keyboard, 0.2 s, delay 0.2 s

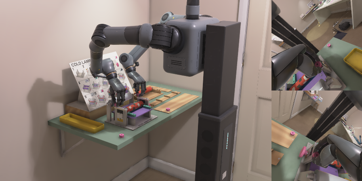R 22 675 2026, -1 100 0, 67 0 -74, 15, tips 17 30 123, 25 62 124, 6 63 124, -14 43 56. L -106 674 1856, 0 100 -1, -67 0 74, 16, tips 16 -29 123, 25 -63 125, 6 -61 124, -14 -42 57. Base. Camera 799, 0 31 95, 100 0 0

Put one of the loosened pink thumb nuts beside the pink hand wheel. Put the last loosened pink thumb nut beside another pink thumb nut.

R> q22 x15 thumb -1 -4 2 index 0 2 0 middle 0 2 1 L> d2 q22 x15 thumb 1 0 1
